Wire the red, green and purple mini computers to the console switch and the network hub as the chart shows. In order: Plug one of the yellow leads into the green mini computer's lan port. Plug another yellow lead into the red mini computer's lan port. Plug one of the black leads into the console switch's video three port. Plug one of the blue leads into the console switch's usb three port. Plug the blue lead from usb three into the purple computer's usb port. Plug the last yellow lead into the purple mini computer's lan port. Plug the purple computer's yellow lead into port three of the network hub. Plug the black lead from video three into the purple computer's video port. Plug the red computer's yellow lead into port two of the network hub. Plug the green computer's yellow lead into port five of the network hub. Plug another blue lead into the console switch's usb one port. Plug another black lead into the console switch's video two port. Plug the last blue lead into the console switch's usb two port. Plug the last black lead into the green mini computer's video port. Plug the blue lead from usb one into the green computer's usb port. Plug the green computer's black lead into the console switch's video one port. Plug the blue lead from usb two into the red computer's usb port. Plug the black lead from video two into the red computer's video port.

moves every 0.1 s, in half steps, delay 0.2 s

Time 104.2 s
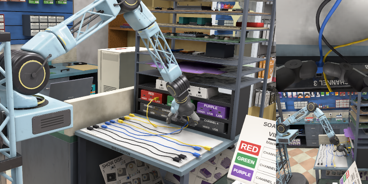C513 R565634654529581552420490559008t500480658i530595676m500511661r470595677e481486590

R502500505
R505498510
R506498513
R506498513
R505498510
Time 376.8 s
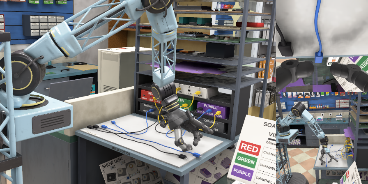C513 R561637578549584477559488580025t500475657i530625656m500523660r470625657e509483531

R511520489502484501500
R504524495
R499520504501498498500
R495512507m500499500
R492506505
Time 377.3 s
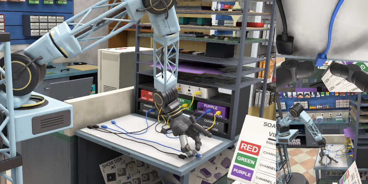C513 R564642575552584485545488588025t500475657i530625656m500523660r470625657e511485527

R492504505t500501500m500498500
R490502503t500502500i500498502m500498499r500499501
R492500503i500493506m500498499r500496503
R495500502t500502500i500493506m500498499r500494505
Rt500500501i500501499m500500501r500501499
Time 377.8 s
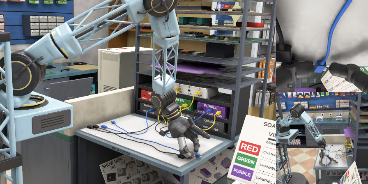C513 R562643576552584486545487589022t500476657i530624657m500521660r470624657e511486528

Rm500501501
Rt500501501m500500501
Rt500504500m500496500
Rt500505500m500495500
Ri500501499m500495500
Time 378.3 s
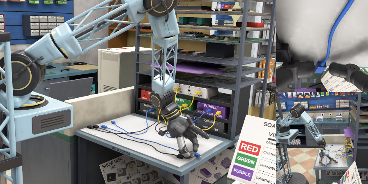C513 R562643576552584486545487589021t500477658i530624658m500521660r470624658e511485528

Rt500504500m500495500
Rt500499500m500499500
Rt500500499i500498502m500498498r500498501
Ri500494506m500498498r500495504
Rt500502499i500493506m500497499r500493506
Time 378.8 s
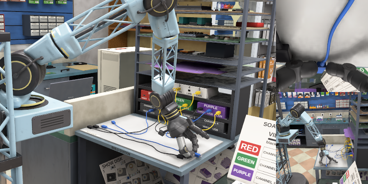C513 R562643576552584486545487588013t500481658i530625657m500516660r470624657e511486528

Ri500493506r500493505
Rr500493506
Ri500496503r500494504
Ri500498502r500495503
Rm500497499r500497502
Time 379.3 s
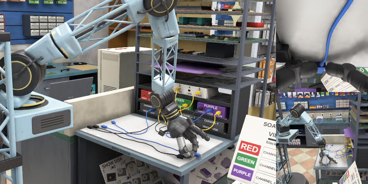C513 R562643576552584486545487588012t500481658i530617664m500516660r470615665e511486528

Ri500498501r500498501
R500498500t500503499i500499500m500496498
R498484499i500499500m500495498
R494470500i500496503
R481458504500496500500t500503499i500495504r500499501e478464491
